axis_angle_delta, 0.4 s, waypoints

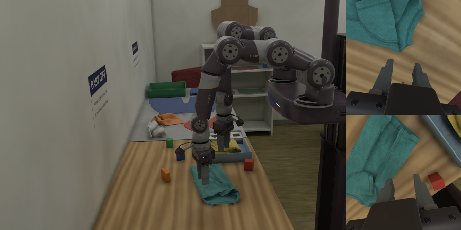R 352 -49 133, 1 1 -100, -58 -81 -1, 40. L 460 203 114, -4 0 -100, -24 97 1, 40. Base. Camera 528 1400 734, 3 -96 -29, -100 -1 -5

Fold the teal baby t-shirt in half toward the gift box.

right position: -2.7 9.7 -2.1; rotation: -0.06 -0.18 0.98 22.9
left position: -0.3 -0.1 -1.2; rotation: -0.99 0.14 -0.01 1.5
base: 0.0 0.0 0.0
